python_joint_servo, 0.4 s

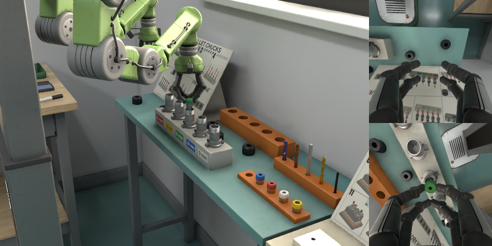R joints -36 -10 68 51 126 139 5, 430 60 156, 0 0 -100, -92 38 0, 17, tips 18 -16 146, 18 17 146, -18 5 145, -18 -5 145. L joints 32 -12 72 54 61 -149 -61, 442 423 187, 1 0 -100, 0 100 0, 42, tips 18 29 146, 18 -29 147, -18 -29 146, -18 29 146. Torso joints 843. Base. Camera -199 -1179 655, 41 83 -39, 89 -45 -1
right.servo_j([-0.637, -0.182, 1.188, 0.893, 2.203, 2.432, 0.095])
right.gripper.move(0.017)
right.move_thumb(0.018, -0.016, 0.146)
right.move_index(0.018, 0.017, 0.146)
right.move_middle(-0.018, 0.005, 0.145)
right.move_ring(-0.018, -0.005, 0.145)
left.servo_j([0.562, -0.213, 1.255, 0.939, 1.071, -2.599, -1.063])
left.gripper.move(0.042)
left.move_thumb(0.018, 0.029, 0.146)
left.move_index(0.018, -0.029, 0.147)
left.move_middle(-0.018, -0.029, 0.146)
left.move_ring(-0.018, 0.029, 0.146)
torso.move(0.843)
base.move(0.000, 0.000, 0.000)

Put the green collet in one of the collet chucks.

right.servo_j([-0.637, -0.169, 1.109, 0.921, 2.255, 2.360, 0.147])
right.gripper.move(0.002)
right.move_thumb(0.018, -0.003, 0.141)
right.move_index(0.018, -0.003, 0.138)
right.move_middle(-0.018, -0.011, 0.136)
right.move_ring(-0.018, 0.011, 0.136)
left.move_thumb(0.019, 0.030, 0.147)
left.move_middle(-0.018, -0.028, 0.146)
